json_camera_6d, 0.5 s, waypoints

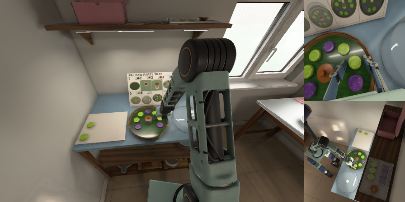R 67 130 821, -7 38 92, 99 -9 12, 60. Camera 672, 0 -75 -66
{"arm": {"position": [0.067, 0.130, 0.821], "rotation": [-0.128, -0.920, 0.371, 0.989, -0.091, 0.115], "gripper": 0.060}}

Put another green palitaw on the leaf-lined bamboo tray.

{"arm": {"position": [0.055, 0.097, 0.790], "rotation": [-0.159, -0.914, 0.374, 0.983, -0.113, 0.142], "gripper": 0.063}}
